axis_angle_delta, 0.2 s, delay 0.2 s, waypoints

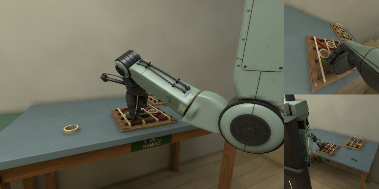R 489 45 51, 9 2 -100, 66 -75 5, 4, tips 20 45 148, 30 69 150, 8 67 150, -14 51 71. Base. Camera -47 322 278, 84 -50 -22, -51 -86 0

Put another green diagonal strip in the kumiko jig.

position: 0.1 0.1 -0.2; rotation: -0.54 0.84 0.01 2.7; gripper: 0.0; thumb: 0.0 0.5 -0.1; index: 0.0 -0.1 0.0; middle: 0.0 -0.3 -0.1; ring: 0.0 -0.1 0.1
base: 0.0 0.0 0.0
